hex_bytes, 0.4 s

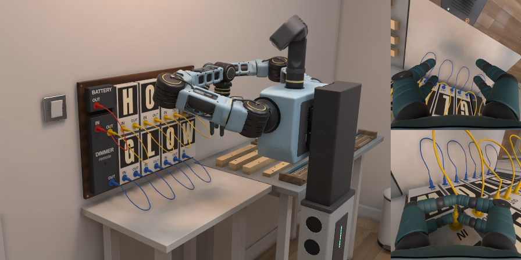R -20 480 1924, -38 86 -34, -55 -50 -67, 0, tips 19 -4 106, 19 6 107, -19 9 106, -19 -10 107. L 96 462 1672, -5 100 2, -24 1 -97, 70, tips 19 43 129, 19 -43 129, -19 -43 129, -19 43 129. Base. Camera 741, 0 27 96, 100 -1 0

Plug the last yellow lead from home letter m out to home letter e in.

853805808800800800FFF8096EF8A780093A90980090E8E98006F68EC7EB7F4808800800800603800800800800800800800800800800800800807800801
